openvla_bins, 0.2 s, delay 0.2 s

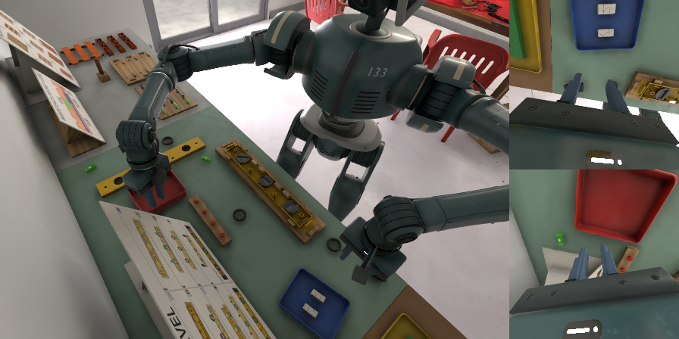R -264 78 728, -3 74 68, 44 -60 67, 23. L 224 213 606, -5 63 78, -62 -63 47, 45. Base. Camera 707, 5 -63 -77

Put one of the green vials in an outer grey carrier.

115 149 124 123 145 143 54 128 128 128 128 128 128 104 128 128 128
